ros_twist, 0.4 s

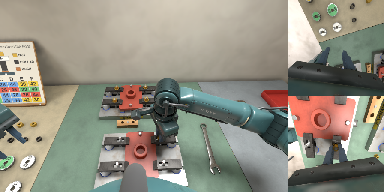R 378 -79 952, 0 0 -100, 95 30 0, 16. L 319 356 1032, 0 0 -100, 86 -52 1, 41. Base. Camera 111 -4 1407, 72 -4 -69, -5 -100 0

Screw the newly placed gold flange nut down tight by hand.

right_twist: {linear: {x: 0.000, y: 0.000, z: 0.002}, angular: {x: -0.01, y: 0.00, z: -0.11}}
right_gripper: {position: 0.007}
left_twist: {linear: {x: 0.000, y: 0.000, z: 0.000}, angular: {x: 0.00, y: 0.00, z: 0.00}}
left_gripper: {position: 0.041}
cmd_vel: {linear: {x: 0.000, y: 0.000}, angular: {z: 0.000}}
